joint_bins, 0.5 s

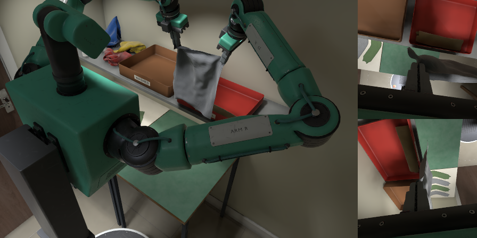R joints 121 54 -88 108 -63 89 -30, 523 -215 1502, 19 31 -93, -98 5 -18, 2. L joints 126 19 -91 99 -73 92 -99, 522 -3 1501, 31 0 -95, 0 -100 0, 2. Torso joints 874. Base. Camera -263 -590 1960, 61 44 -66, 60 -80 3

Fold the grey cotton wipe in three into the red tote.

105 130 129 83 144 111 82 1 118 111 117 90 112 117 104 0 127 128 128 128
